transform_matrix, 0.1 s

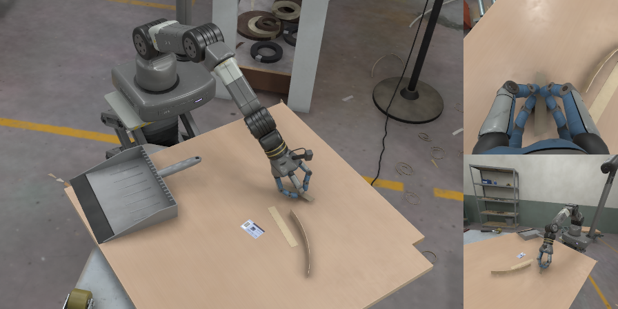R 642 107 40, 54 29 -79, -16 -89 -44, 17, tips 0 -12 119, 7 0 117, 0 18 122, -18 0 121. Camera 1468 -730 1300, -58 42 -70, 55 84 5
matrix: 0.824 -0.162 0.543 0.642 -0.364 -0.886 0.288 0.107 0.434 -0.435 -0.789 0.040; gripper: 0.017; thumb: 0.000 -0.012 0.119; index: 0.007 0.000 0.117; middle: 0.000 0.018 0.122; ring: -0.018 0.000 0.121

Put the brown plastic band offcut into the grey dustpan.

matrix: 0.823 -0.162 0.544 0.639 -0.365 -0.885 0.289 0.105 0.435 -0.436 -0.788 0.064; gripper: 0.002; thumb: 0.000 -0.012 0.118; index: 0.007 0.000 0.116; middle: 0.000 0.006 0.116; ring: -0.005 0.000 0.115
